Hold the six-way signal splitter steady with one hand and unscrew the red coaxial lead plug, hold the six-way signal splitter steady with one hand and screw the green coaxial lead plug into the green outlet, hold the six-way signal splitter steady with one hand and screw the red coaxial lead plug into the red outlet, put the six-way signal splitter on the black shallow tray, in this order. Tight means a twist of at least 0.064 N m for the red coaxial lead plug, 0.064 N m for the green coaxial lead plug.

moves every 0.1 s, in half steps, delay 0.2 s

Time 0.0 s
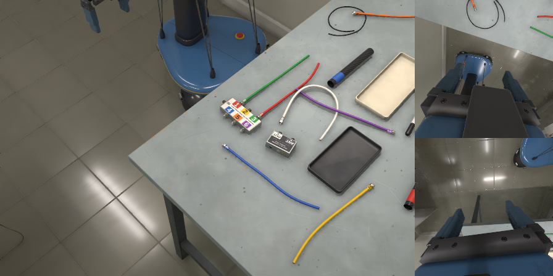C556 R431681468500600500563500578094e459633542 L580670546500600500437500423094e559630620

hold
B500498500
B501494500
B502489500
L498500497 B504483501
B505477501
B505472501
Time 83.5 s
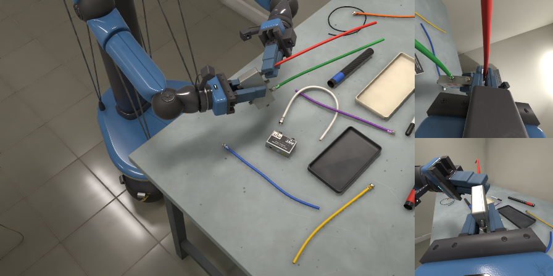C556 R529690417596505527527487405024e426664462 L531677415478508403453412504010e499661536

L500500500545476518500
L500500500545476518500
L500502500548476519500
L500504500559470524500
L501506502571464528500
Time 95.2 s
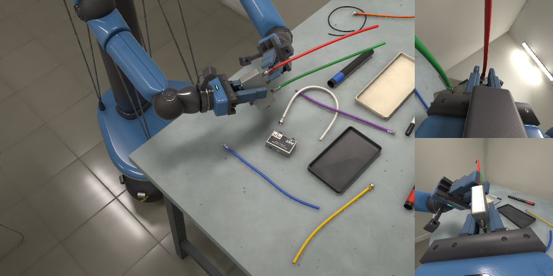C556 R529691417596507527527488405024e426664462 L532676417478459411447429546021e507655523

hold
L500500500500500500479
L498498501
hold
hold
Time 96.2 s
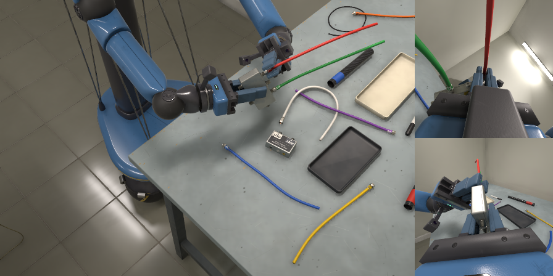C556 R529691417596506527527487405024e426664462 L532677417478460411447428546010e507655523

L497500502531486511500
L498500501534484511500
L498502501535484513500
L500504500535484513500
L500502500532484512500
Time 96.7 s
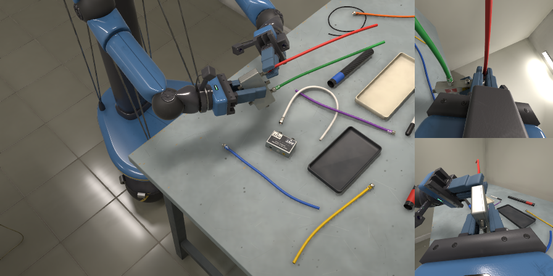C556 R529690417596506527527488405024e426664462 L532677416492482402450416520010e496662538

L500500500527486511500
L498500501523488509500
L498500501523488509500
L497500499523488509500
L497500499523490509500
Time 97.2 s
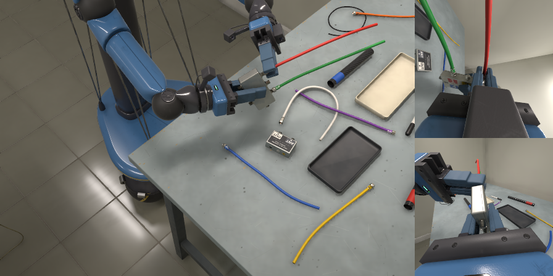C556 R529690417596506527527488405024e426664462 L532678416507511401458410487010e490664545

L497500499527488511500
L499502498535484513500
L500502500542480516500
L500504500543478517500
L500504500551474519500
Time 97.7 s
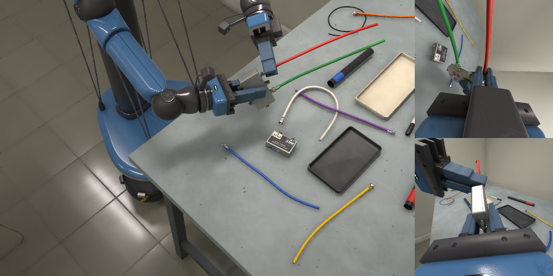C556 R529690417596505527527488404024e425664462 L533679416518538409470414458010e490664543

L501506502563468523500
L499506503571462525500
L499506503575462527500
L498504504569464524500
L499500506559468521500
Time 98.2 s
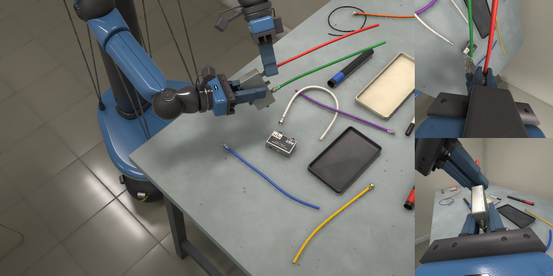C556 R529691417596506526526489404024e425664462 L533680417527582450502448415010e495656520

L497500507551472519500
L497498507544476516500
L496498508538480514500
L496496508531484511500
L498496504519492507500
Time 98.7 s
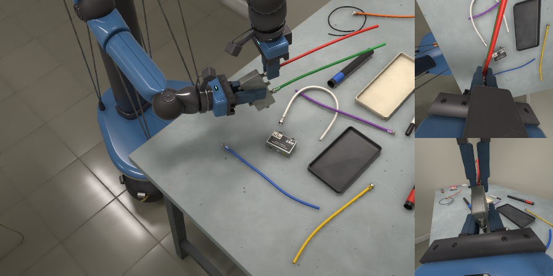C556 R529691416596507526527488404024e425664462 L533681419515599509534503406010e503633490

L501496502
L504496502
L505494504
hold
L501498502
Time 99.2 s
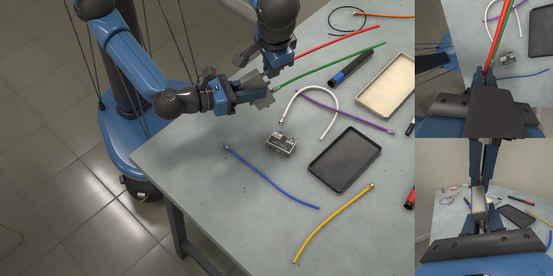C556 R529691417596507527527488405024e426664462 L533680420508597524540519410010e506621483

hold
hold
hold
hold
L508494502489504498500
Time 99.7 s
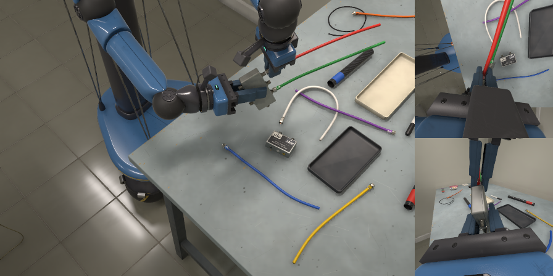C556 R529691417596507527527488405024e426664462 L534680420508597524540519410010e506621483

L518490505478510493500
L519488507472514490500
L516488506471516488500
R497494499507496503500 L511492509473512489500
R498490497515492505500 L507500514479508490500
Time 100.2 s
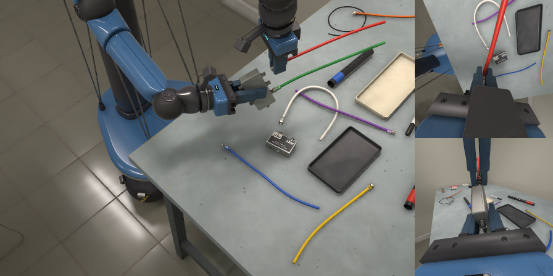C556 R529691417596507527527488405024e426664462 L537678421515599506533501406010e505632491

R497488495520488506500 L502520525491502489500
R496488493524486508500 L496538538502494489500
R496486493528486510500 L492554553509488489500
R494484494530486509500 L488566565512484490500
R494484494530484509500 L486572574514482488500
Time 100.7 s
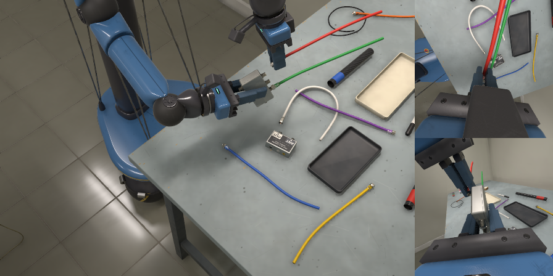C556 R528688415593507537537506407024e428663457 L538683428525597496530488405010e501645503

R494482494530484509500 L487572575516482487500
R496482493528486510500 L486574574518480488500
R496484493528484510500 L485576572517482489500
R496482493530484509500 L488580558508486497500
R496482493530484509500 L492584539500490507500
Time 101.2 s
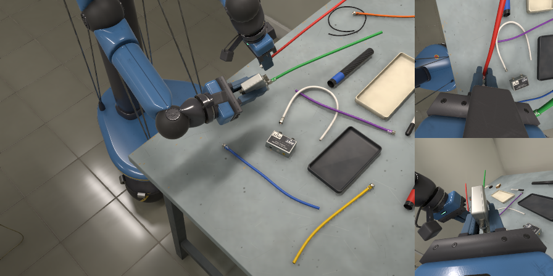C556 R527684414586503552547536420024e433661449 L534704448535592515546498411010e495654515

R496482493528484510500 L494582520494494516500
R496482493528486510500 L497576507489498519500
R494484494527486508500 L498560501489500517500
R494484494524488508500 L497544499492500510500
R496486493520490506500 L500530500496500505500
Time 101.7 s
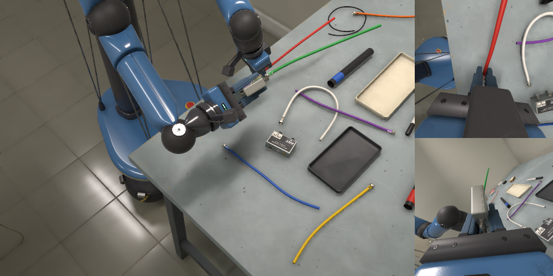C556 R526679412577494563553561441024e439656439 L533726456524596515552500414010e494657522

R497490495515492505500 L498522501
hold
R500496500503498501500 L500502500
R499498503
hold
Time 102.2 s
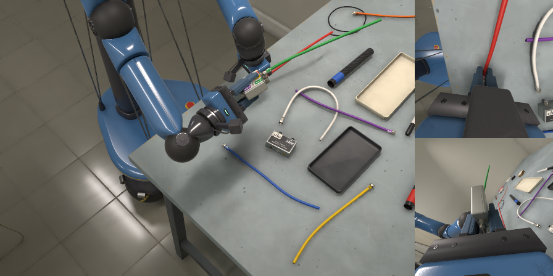C556 R525677410573488568554571454024e442652433 L533733455521597513552500414010e496657522

hold
hold
hold
R498500501
hold
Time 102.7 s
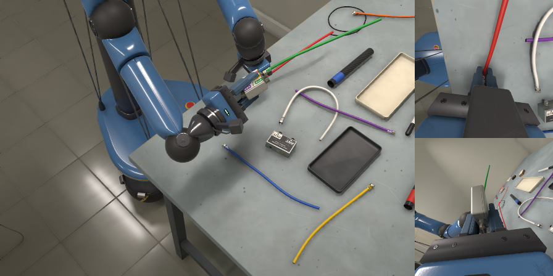C556 R525677411572488568554571455024e443652433 L533733455521597513552500414010e496657522

hold
hold
hold
hold
L500498500500500500510
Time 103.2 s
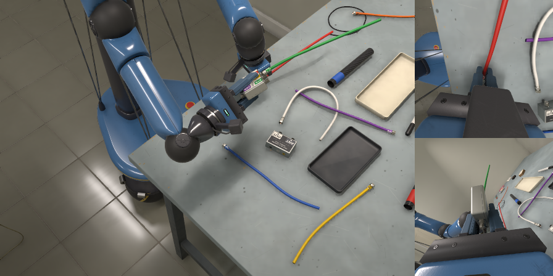C556 R525677411572488568554571455024e443652433 L533733455521597513552500414010e496657522

L500498500500500500509
hold
hold
hold
L498500501
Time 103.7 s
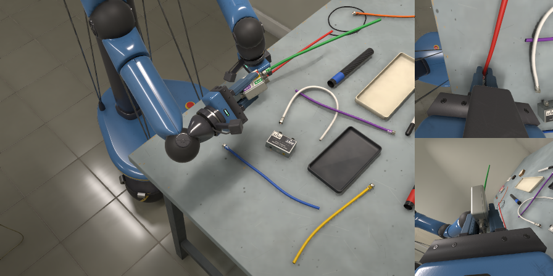C556 R525677411572488568554571455024e443652433 L533732455521597513552500414017e496657522

hold
hold
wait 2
L500474500
L500450500499502498500
L499444496494506499500
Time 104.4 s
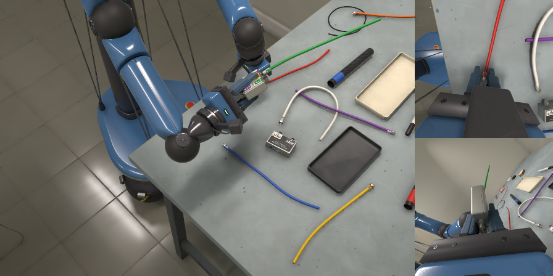C556 R525677411572488568554571455024e443652433 L533733455521597513552500414019e496657522

L499446491489510498500
L500452486482514495500
L498462479477520494500
L499462472470526494500
L499458469466528491500
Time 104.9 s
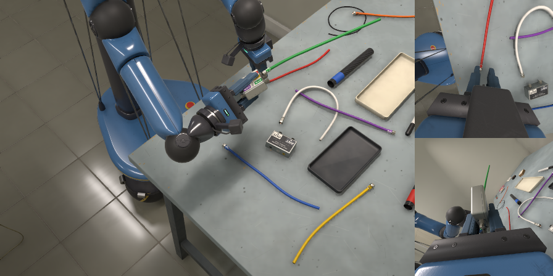C556 R525677411572488568554571455024e443652433 L533719453523597502545491411019e493660528

L498456468463530491500
L496456469463530491500
L496454469463530491500
L496454469463530491500
L495452470463532491500
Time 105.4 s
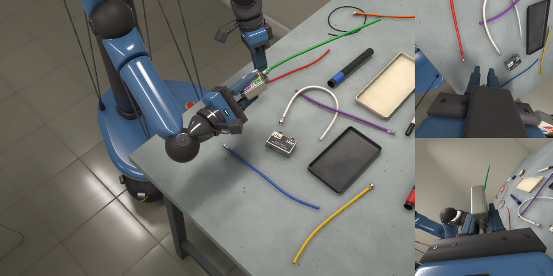C556 R525677411572488568554571455024e443652433 L532707445526590465518459410019e490663540

L495452470464532493500
L492452469464530493500
L492452469461530492500
L491452472461530492500
L492450474463530491500
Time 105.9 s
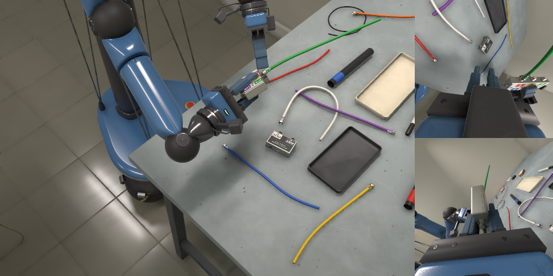C556 R525677411572488568554571455024e443652433 L530694436516569430489430429019e487665549

L493452476466528491500
L493458478470526494500
L496466479475520495500
L499474477480516494500
L504488469488510496500
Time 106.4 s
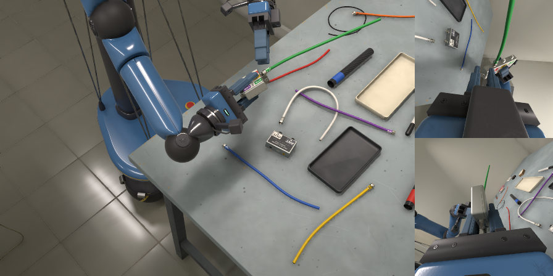C556 R525677411572488568554571455024e443652433 L528681429498541409468413462019e488665550

L509498466494504499500
L505500478
hold
hold
R499498503
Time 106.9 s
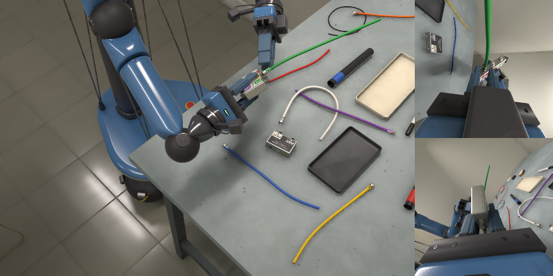C556 R525677411572488568554571455024e443652433 L530678421491531405463411474019e492664544

L500500500497502499500
L501502494486510493500
L502504489471518485500
L502502489461522485500
L502500489457524485500
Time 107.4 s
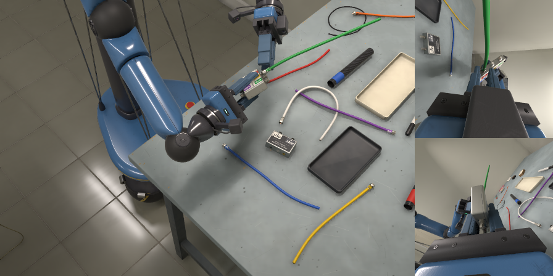C556 R525677411572488568554571455024e443652433 L529678421489527404460411479019e493664544

L502498489454524485500
L503494491456522484500
L502492492460520486500
L499492491462518486500
L498492494473512489500
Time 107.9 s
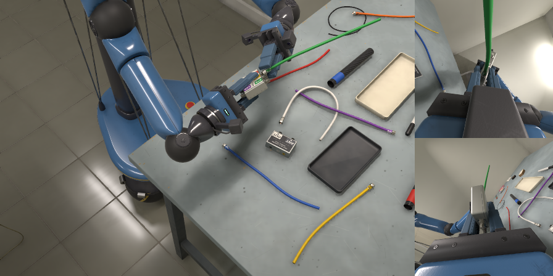C556 R525677411572488568554571455024e443652433 L530678417469491405448418525019e502660534

L499494496489506495500
L498496497
hold
hold
hold
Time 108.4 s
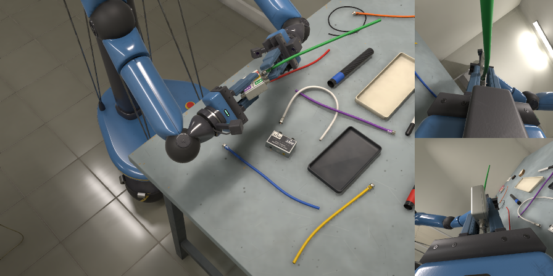C556 R525677411572488568554571455024e443652433 L530677416459475412446429545019e511654523

hold
L500500500500500500481
hold
hold
hold
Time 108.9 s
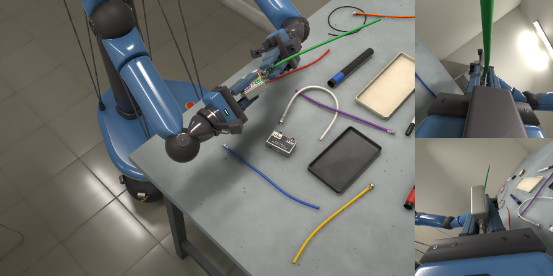C556 R525677411572488568554571455024e443652433 L530677415458476412446429545019e511654523

hold
hold
hold
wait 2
L498500501509496503500
L498500501524488508500
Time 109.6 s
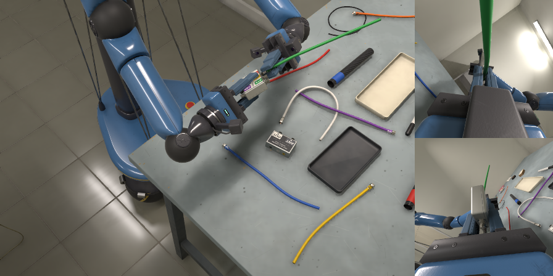C556 R525677411573488568554571455024e443652433 L530676416458476412446429545010e511654523

L498500501535482513500
L498500501540478514500
L499502498543476515500
L501502497544476516500
L501502497544476516500
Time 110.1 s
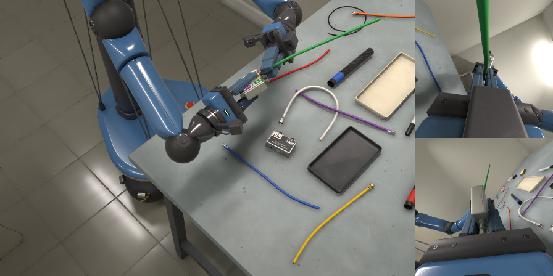C556 R524677411572487568555571456024e443652432 L530677415471496404448417519010e501660534

L501502497543476517500
L501504497543476517500
L502502499544478516500
L500504500547476517500
L500506500558470522500
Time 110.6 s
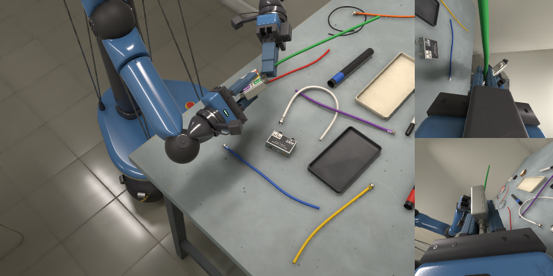C556 R524677411572487568555571456024e443652432 L531679415493538408465413466010e495662537

L500508500570464526500
L501510502578458528500
L502510506585454530500
L499506510578458528500
L498504511562466521500
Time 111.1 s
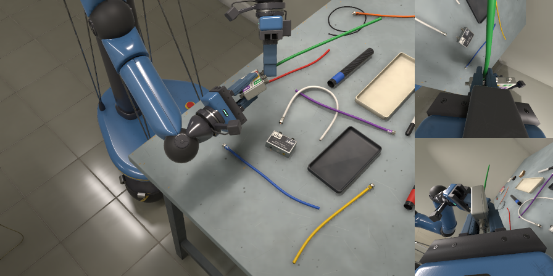C556 R524677410573487567554571455024e443652433 L532680416504582442497442418010e499656521

L498500511539478512500
L498498508518490505500
L496498505
hold
hold
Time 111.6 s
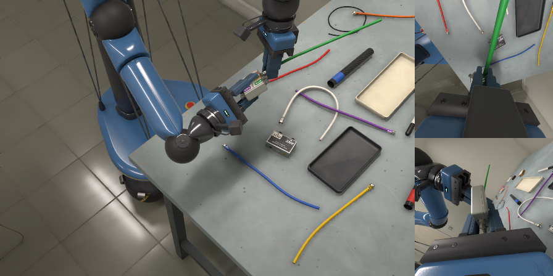C556 R525678410572488568554571455024e443652433 L532682419498599488528489405010e506640499

hold
hold
hold
L498500501500502500511
hold
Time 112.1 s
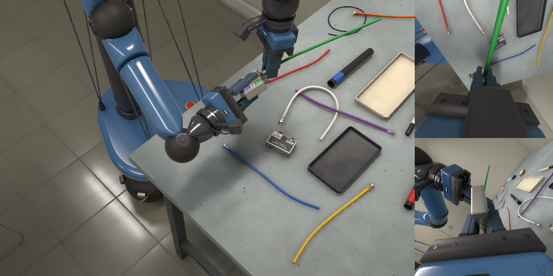C556 R525677411572488568554571455024e443652433 L532681419498599488528489405010e505640499

hold
hold
L500500500500500500500
L500498500
L500498500497502499500
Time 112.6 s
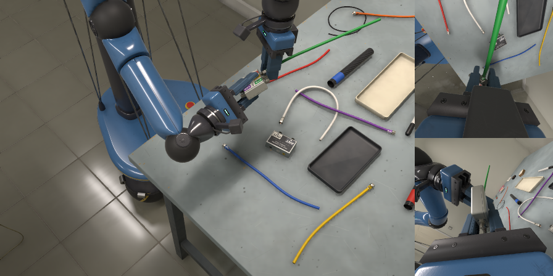C556 R525677411572488568554571455024e443652433 L532682419498599488527489404021e505640499

L499498498481510493500
L501500497460520486500
L501500494435534478500
L502496492419544472500
L500492493416544471500
L498490494420542473500
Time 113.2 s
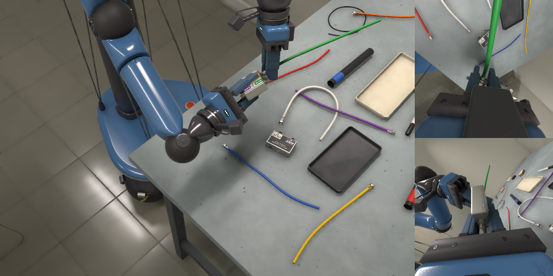C556 R525677410572488568554571455024e443652433 L532682417503591459510459409021e502651513

L498490494429536475500
L501492494441528479500
L501494497450524483500
L499494498453524483500
L497494499453524483500
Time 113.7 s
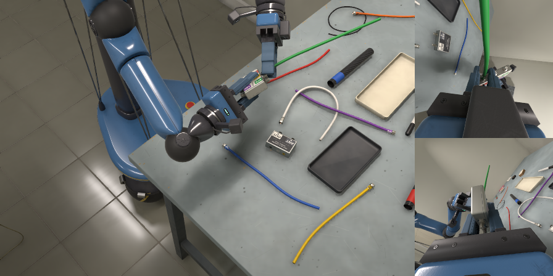C556 R525677411572488568554571455024e443652433 L531680416495544410468414460021e495662537

L498492501454524485500
L498492501454524485500
L497492499453524483500
L497492499454522485500
L497492502457522485500
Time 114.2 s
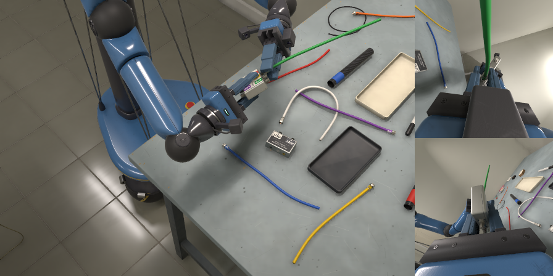C556 R525677411572488568554571455024e443652433 L531678415476504403451413509021e499661536

L498492504464518485500
L499494503480510492500
hold
hold
hold
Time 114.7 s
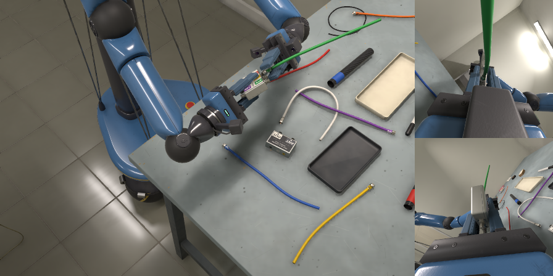C556 R525678411572488568554571455024e443652433 L531677416459475412446429545021e511654523

hold
L498500501500500500479
hold
hold
L500498500
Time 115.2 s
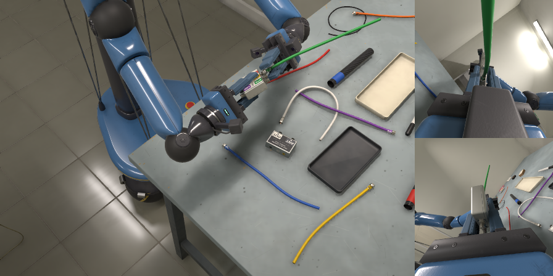C556 R525677411572488568554571455024e443652433 L530677416458475412446429546021e511654523

hold
hold
hold
L499500498512494504500
L499500498528486510500
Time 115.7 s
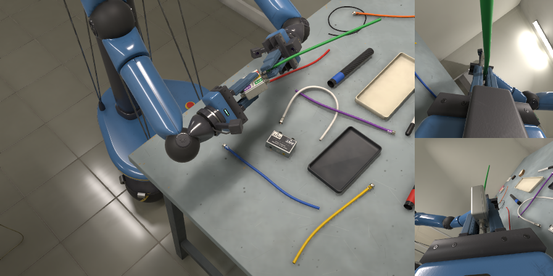C556 R525677411573488568554571455024e443652433 L530677416458475413446429546010e511654523

L498498501535482513500
L498498501538480514500
L499500498542478516500
L501502497544476516500
L501502497544476516500
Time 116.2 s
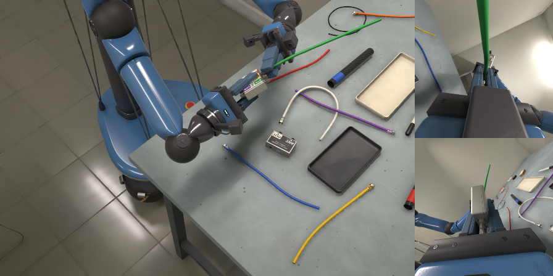C556 R524677411572487568555571456024e443652432 L530677415472496404448416518010e501661534

L501504497543478517500
L501504497543478517500
L499504498544476516500
L499504498548474519500
L501506497559470524500
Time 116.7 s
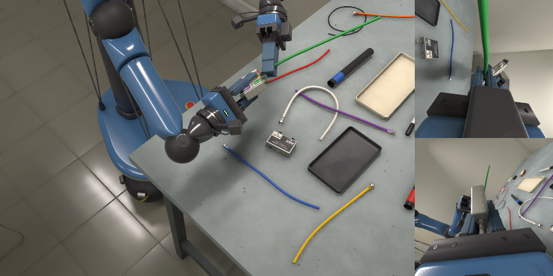C556 R524677410572487568555571456024e443652432 L531678415492535407463412470010e495663539

L502508499570464526500
L501512502579458529500
L502512506585454530500
L499506510578458528500
L496504512560468523500
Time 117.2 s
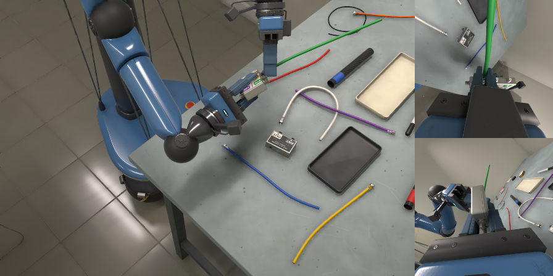C556 R524677410573487567554571455024e442652433 L532680416504582444498444417010e500655520

L495502511537480512500
L497498507515492505500
hold
hold
hold
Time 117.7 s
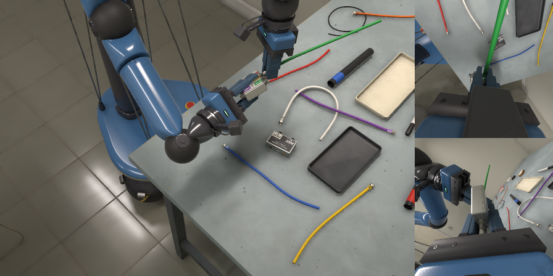C556 R525678410573488568554571455024e443652433 L532681418498599488528488405010e505641499

L498502501500502500511
hold
L498500501
hold
hold
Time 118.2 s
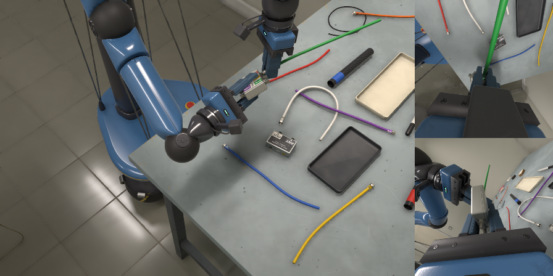C556 R525678411572488568554571455024e443652433 L532681419498599487527488405010e505641499

L499500498485508495500
L501500494463518488500
L501500494442532481500
L501496494422542472500
L500492493416544471500
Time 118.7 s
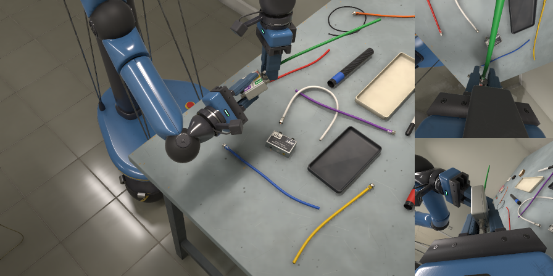C556 R525678411572488568554571455024e443652433 L532682418501597475520475405021e504646505

L498490494419542472500
L498490494426538475500
L499492496438530479500
L501494494449524484500
L501496497453524483500
